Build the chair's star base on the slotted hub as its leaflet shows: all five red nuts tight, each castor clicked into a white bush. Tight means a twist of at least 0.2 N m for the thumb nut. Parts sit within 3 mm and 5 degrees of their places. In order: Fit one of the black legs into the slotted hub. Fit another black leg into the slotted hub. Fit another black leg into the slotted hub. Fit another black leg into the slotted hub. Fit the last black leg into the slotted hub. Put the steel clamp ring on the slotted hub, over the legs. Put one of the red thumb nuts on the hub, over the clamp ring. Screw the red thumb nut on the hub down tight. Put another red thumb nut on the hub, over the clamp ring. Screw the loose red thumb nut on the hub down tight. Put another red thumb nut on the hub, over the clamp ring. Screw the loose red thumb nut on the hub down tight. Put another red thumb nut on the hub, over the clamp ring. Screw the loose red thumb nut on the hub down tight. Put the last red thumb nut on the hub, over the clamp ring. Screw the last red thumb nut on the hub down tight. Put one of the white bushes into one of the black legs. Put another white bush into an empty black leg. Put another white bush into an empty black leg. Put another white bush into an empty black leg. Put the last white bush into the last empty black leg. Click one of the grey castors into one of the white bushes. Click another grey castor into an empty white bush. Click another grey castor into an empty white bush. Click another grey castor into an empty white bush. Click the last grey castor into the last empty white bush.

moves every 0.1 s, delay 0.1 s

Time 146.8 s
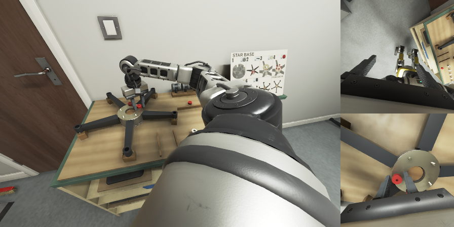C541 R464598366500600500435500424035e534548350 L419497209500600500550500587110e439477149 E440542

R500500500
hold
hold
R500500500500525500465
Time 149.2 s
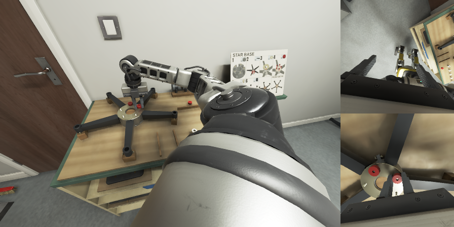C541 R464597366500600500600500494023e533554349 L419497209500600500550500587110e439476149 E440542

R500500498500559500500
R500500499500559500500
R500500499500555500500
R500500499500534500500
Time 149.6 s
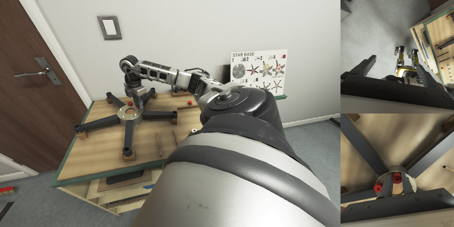C541 R464597366500600500566500425023e533555348 L419497209500600500550500587110e439476149 E440542

R500500499500508500512
R500500499500477500500
R500499499500452500500
R500499500500443500500
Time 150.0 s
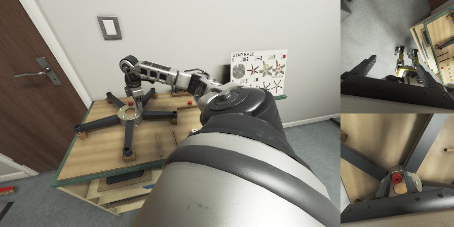C541 R464598366500600500554500416035e533555348 L419497209500600500550500587110e439476149 E440542

R500500500500441500500
R500500500500441500500
R500500501500441500500
R500500501501441500500
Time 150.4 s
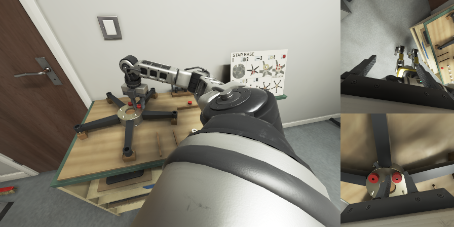C541 R464597366500600500599500488035e533554349 L419497209500600500550500587110e439476149 E440542

R500500500501441500500
R500500500500441500500
R500500500500441500500
R500500500500441500500
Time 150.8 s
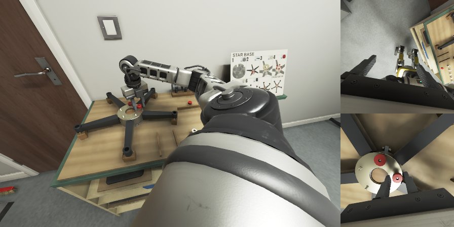C541 R464597366500600500563500578035e533552349 L419497209500600500550500587110e439476149 E440542

R500500500500441500500
R500500500500441500500
R500500500500441500500
R500499500500441500500
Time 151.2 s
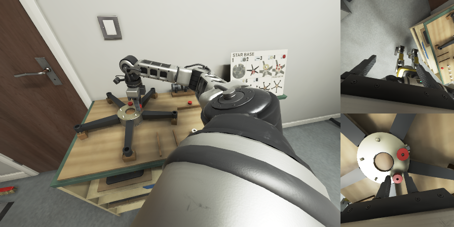C541 R464598366500600500490500599035e534551350 L419497209500600500550500587110e439476149 E440542

R500500500500441500500
R500500500500440500500
R500500500500441500500
R500500500500441499500
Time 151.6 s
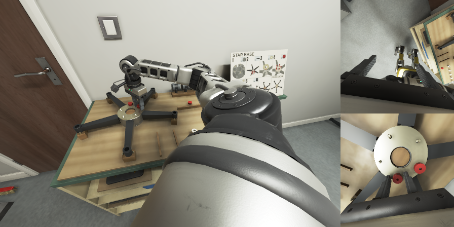C541 R464597366500600500410500544035e534550350 L419497209500600500550500587110e439476149 E440542

R500500500500441499500
R500500500500441500500
R500500500500441500500
R500500500500441500500
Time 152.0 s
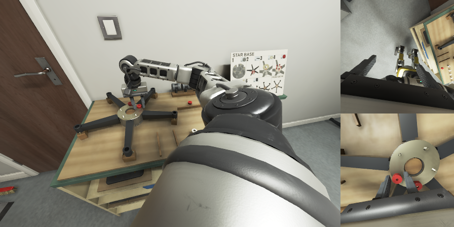C541 R464597366500600500405500468035e534549350 L419497209500600500550500587110e439476149 E440542

R500500500500445500500
R500500500500465500500
R500500500
hold
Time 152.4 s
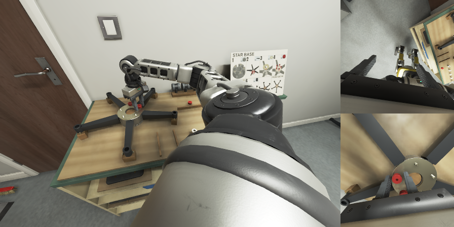C541 R464597366500600500452500412035e534548350 L419497209500600500550500587110e439476149 E440542

hold
R500500500500525500465
R500500500500550500500
R500500500500558500500
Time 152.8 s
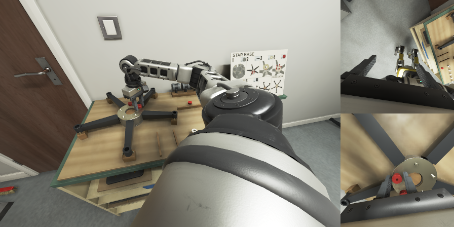C541 R464597366500600500440500420025e534548350 L419497209500600500550500587110e439476149 E440542

R500500500500559500500
R500500500500559500500
R500500500500559500500
R500500500500559500500
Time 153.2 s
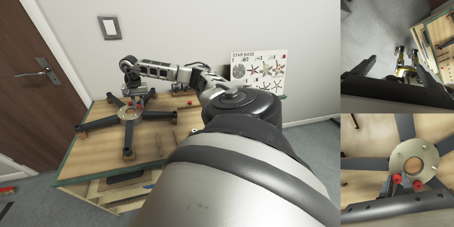C541 R464597366500600500400500495024e534550350 L419497209500600500550500587110e439476149 E440542

R500500500500559500500
R501500500500559500500
R501500500500560500500
R501500500500560500500
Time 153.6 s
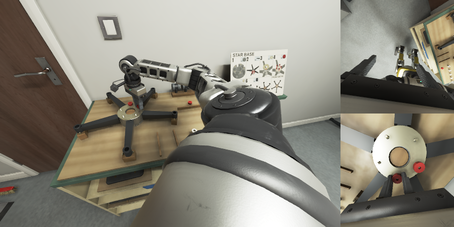C541 R464597366500600500434500575024e533551350 L419497209500600500550500587110e439476149 E440542

R501500500500559500500
R501500499500559500500
R501500499500559500500e501499500
R501500499500559500500
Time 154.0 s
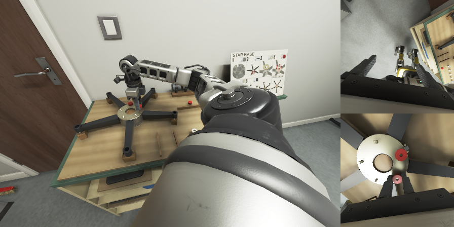C541 R464597366500600500518500598024e533552349 L419497209500600500550500587110e439476149 E440542

R501500499500559500500
R501500499500559500500
R501500499500559500500
R501500499500559500500
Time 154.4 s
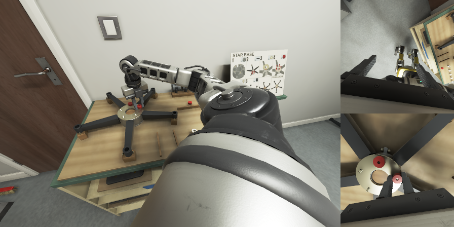C541 R464598366500600500593500538024e533553349 L419497209500600500550500587110e439477149 E440542

R501500499500559500500
R500500498500559500500
R500500498500559500500
R500500499500559500500
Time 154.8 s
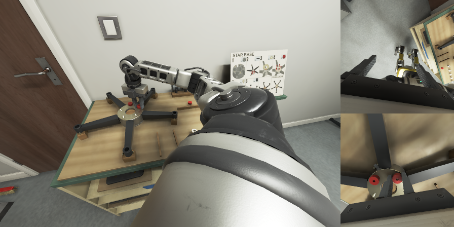C541 R464598366500600500592500461024e533554349 L419497209500600500550500587110e439477149 E440542

R500500499500555500500
R500500499500534500500
R500500499500508500511
R500500499500477500500
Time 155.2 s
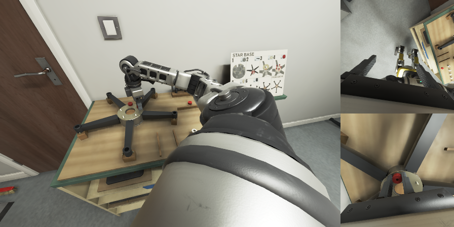C541 R464598366500600500542500409029e533556348 L419497209500600500550500587110e439477149 E440542

R500499500500453500500
R500499500500443500500
R500500500500441500500
R500500500500441500500
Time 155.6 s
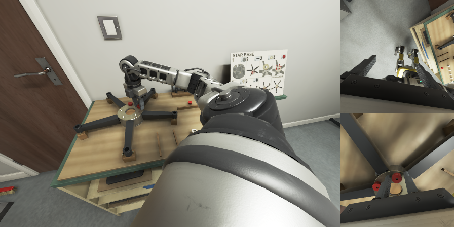C541 R464598366500600500585500447035e533555349 L419497209500600500550500587110e439477149 E440542

R500500500500441500500
R500500500500441500500
R500499500500441500500
R500500500500441500500
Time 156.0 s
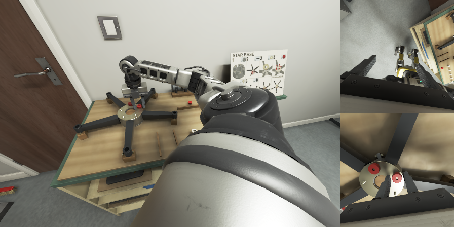C541 R464598366500600500590500543035e533553349 L419497209500600500550500587110e439477149 E440542

R500500501500441500500
R500500501500440500500
R500500500500440500500
R500500499500441500500
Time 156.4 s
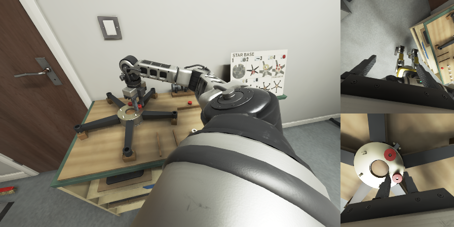C541 R464598366500600500533500594035e533552349 L419497209500600500550500587110e439477149 E440542

R500500500500441500500
R500500500500441500500
R500500500500441500500
R500500500500441500500
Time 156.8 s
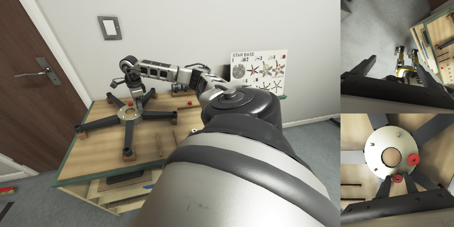C541 R464598366500600500438500578035e534550350 L419497209500600500550500587110e439477149 E440542

R500500500500441500500
R500500500500441499500
R500500500500441499500
R500500500500441500500
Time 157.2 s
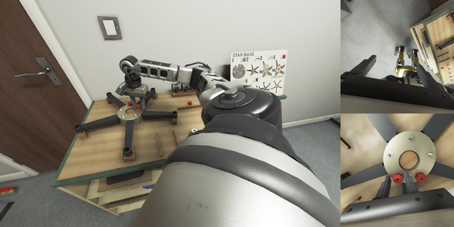C541 R464598366500600500401500512035e534550350 L419497209500600500550500587110e439477149 E440542

R500500500500441500500
R500500500500441500500
R500500500500445500500
R500500500500466500500
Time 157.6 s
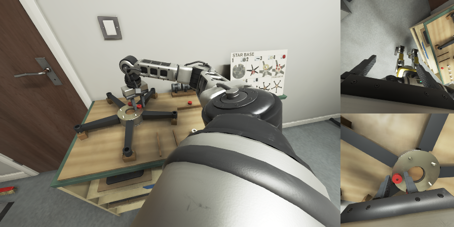C541 R464598366500600500436500423035e534548350 L419497209500600500550500587110e439477149 E440542

R500500500500488500500
hold
hold
R500500500500523499465
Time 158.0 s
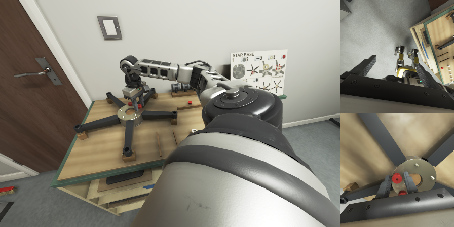C541 R464598366500600500453500411035e534548350 L419497209500600500550500587110e439477149 E440542

R500500500500546499500
R500500500500553500500
R500500500500554501500
R500500500500554500500
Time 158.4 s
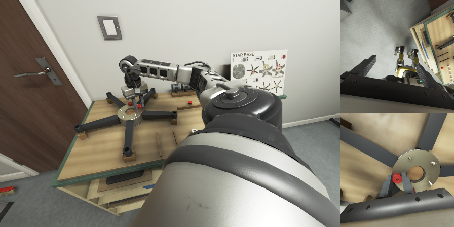C541 R464598366500600500410500457025e534549350 L419497209500600500550500587110e439477149 E440542

R500500500500554500500
R500500500500554500500
R500500500500554500500
R501500500500555500500
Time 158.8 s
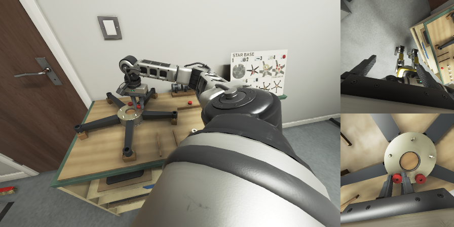C541 R464598366500600500407500536025e533550350 L419497209500600500550500587110e439477149 E440542

R501500500500555500500
R501500500500554500500
R501500500500554500500
R501500500501554500500
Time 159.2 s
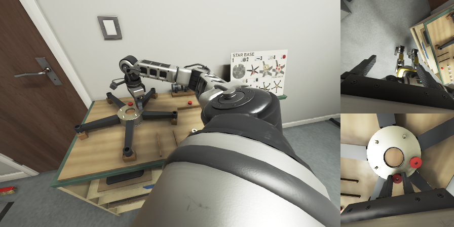C541 R464598366500600500454500589025e533551350 L419497209500600500550500587110e439477149 E440542

R501500500501554500500
R501500499500554500500
R501500499500554500500
R501500499500554500500e502500500
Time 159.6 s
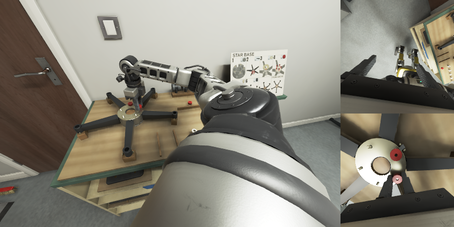C541 R464598366500600500534500594025e533552349 L419497209500600500550500587110e439477149 E440542

R501499499500552500500
R501499499500542499500
R501499498500531499500
R501499498500526500500
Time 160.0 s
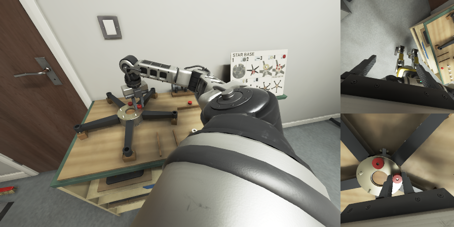C541 R464597366500600500589500546025e533553349 L419497209500600500550500587110e439476149 E440542

R501499498500525500500
R501499498500525500500
R500499498499525500500
R500499498499525500500
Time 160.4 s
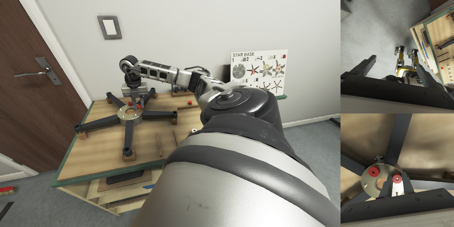C541 R464598366500600501600500504025e533553349 L419497209500600500550500587110e439476149 E440542

R500499498499525500500
R500499498500525500500
R500499498500525500500
R500499498499525500500
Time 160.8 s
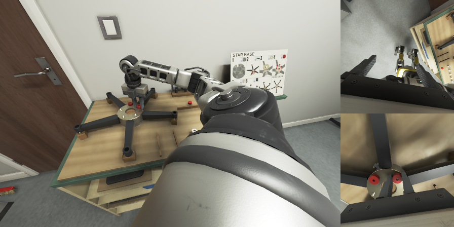C541 R464598366500600501596500471025e533554349 L419497209500600500550500587110e439476149 E440542

R500499499499524500500
R500499500500518500500
R501499500500512500500
R501499500500509500500
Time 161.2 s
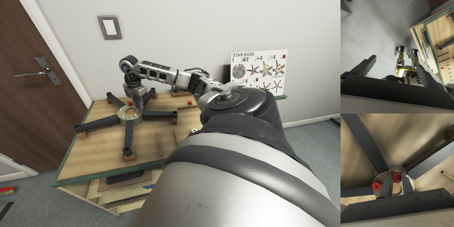C541 R464598366500600500581500441023e533555349 L419497209500600500550500587110e439476149 E440542

R501499500500509500500
R501499500500509500500
R501499500500509500500
R501499500500509500500
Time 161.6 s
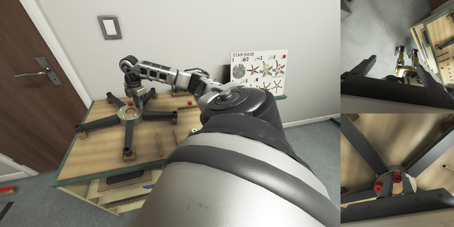C541 R464598366500600500572500431023e533555349 L419497209500600500550500587110e439476149 E440542

R501499500500509500500
R501499500500509500500
R501499500500509499500
R501499500500509499500
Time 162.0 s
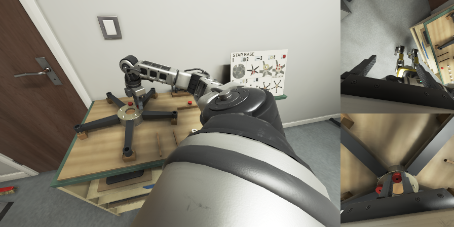C541 R464598366500600500562500422023e533555348 L419497209500600500550500587110e439476149 E440542

R500500500500498500500
hold
hold
hold
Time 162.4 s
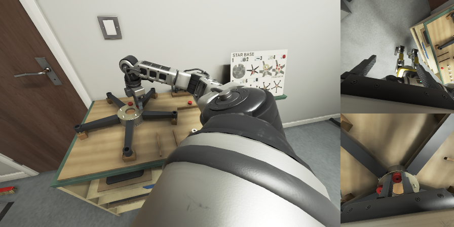C541 R464598366500600500561500421023e532555349 L420497209500600500550500587110e439476149 E440542

hold
R500500500500477500512
R500500500500455500500
R500500500500447501500
R500500500500451501465
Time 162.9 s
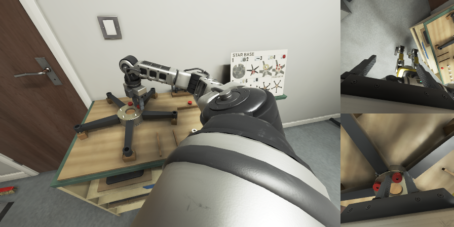C541 R464598366500600500589500454035e533554349 L419497209500600500550500587110e439476149 E440542

R500500500500470500500
R500500500500489500500
hold
R500500500500502500500
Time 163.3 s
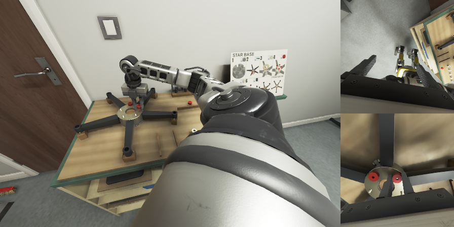C541 R464598366500600500599500489024e533554349 L419497209500600500550500587110e439476149 E440542

R500500500500515500500
R500500500500528500500
R500500500500534500500
R500500500500536500500
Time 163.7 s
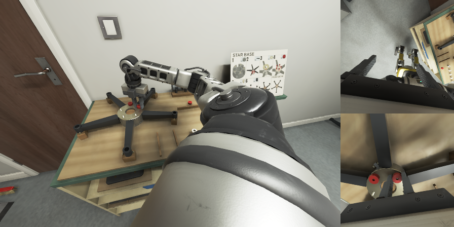C541 R464597366499600500593500464024e533554349 L419497209500600500550500587110e439476149 E440542

R500500500500536500500
R500500500500534500500
R500500500500522500500
hold
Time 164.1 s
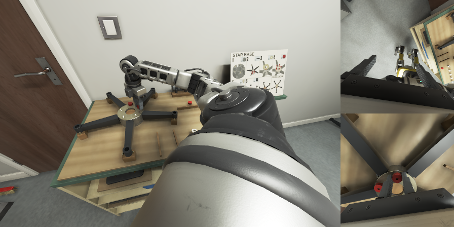C541 R464597366499600500565501424025e533555349 L419497209500600500550500587110e439476149 E440542

hold
R500500500500514499500
R500500500500526499500
R500500500500520500500
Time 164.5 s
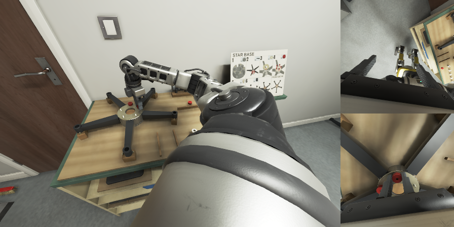C541 R464597366500600500557500418024e533555348 L419497209500600500550500587110e439476149 E440542

hold
R501500500
hold
R501500500500502500513
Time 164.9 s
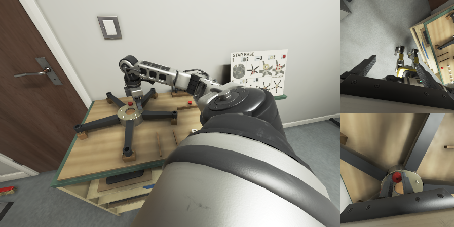C541 R464597366500600500543500410023e532556348 L419497209500600500550500587110e439476149 E440542

hold
hold
R500500500500500500500
R500498500
